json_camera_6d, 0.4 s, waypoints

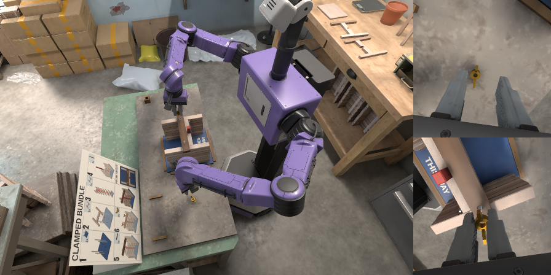R -128 -115 1039, 1 56 83, -100 -1 2, 17. L -68 218 980, 0 50 87, 84 -46 27, 39. Base. Camera 1042, -2 -56 -83
{"right": {"position": [-0.128, -0.115, 1.039], "rotation": [-0.022, 0.831, -0.555, -1.000, -0.010, 0.023], "gripper": 0.017}, "left": {"position": [-0.068, 0.218, 0.980], "rotation": [-0.536, -0.731, 0.422, 0.844, -0.464, 0.269], "gripper": 0.039}, "base": [0.000, 0.000, 0.000]}

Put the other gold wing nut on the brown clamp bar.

{"right": {"position": [-0.124, -0.115, 1.039], "rotation": [-0.023, 0.832, -0.554, -1.000, -0.009, 0.028], "gripper": 0.000}, "left": {"position": [-0.061, 0.255, 0.999], "rotation": [-0.562, -0.680, 0.471, 0.827, -0.479, 0.295], "gripper": 0.039}, "base": [0.000, 0.000, 0.000]}
